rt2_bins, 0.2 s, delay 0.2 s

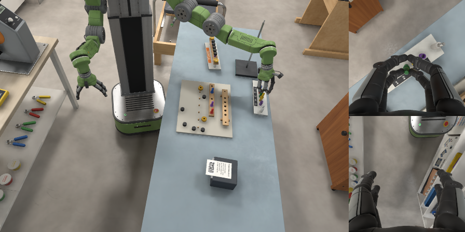R 422 -263 62, 0 0 -100, 0 100 0, 126, tips 18 -74 147, 18 74 147, -18 74 147, -18 -74 147. L 560 698 86, 28 19 -94, 55 -84 0, 0, tips 18 7 146, 18 -6 146, -18 -12 147, -18 11 147. Base. Camera 1382 -35 1143, -56 15 -82, 18 98 5

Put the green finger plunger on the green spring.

0 128 128 128 128 128 128 0 128 128 128 128 128 128 128 128 128 128 128 128 128 128 128 128 128 128 216 128 131 129 128 125 129 128 125 129 128 130 129 128 128 128
